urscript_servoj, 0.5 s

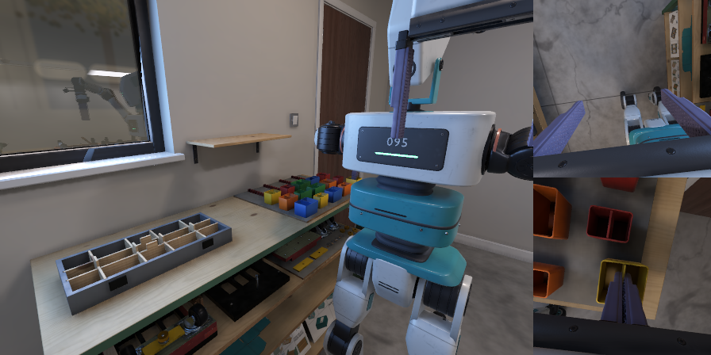R joints 96 141 87 53 -79 -89 -106, -498 -402 52, 0 -14 -99, -100 -3 0, 2. L joints 152 22 -124 79 -36 100 -136, 414 150 413, 0 0 -100, 0 -100 0, 128. Torso joints 383. Base. Camera 811 201 443, -68 -68 -26, -70 71 -2
servoj([1.6696, 2.4645, 1.5103, 0.9220, -1.3792, -1.5588, -1.8486]) # right
rq_move(251) # right
servoj([2.6604, 0.3920, -2.1612, 1.3801, -0.6217, 1.7503, -2.3756]) # left
rq_move(0) # left
set_torso([0.383])
set_base([0.000, 0.000, 0.0000])

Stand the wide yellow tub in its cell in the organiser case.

servoj([1.6075, 2.4584, 1.4919, 0.9348, -1.3827, -1.6342, -1.8441]) # right
rq_move(255) # right
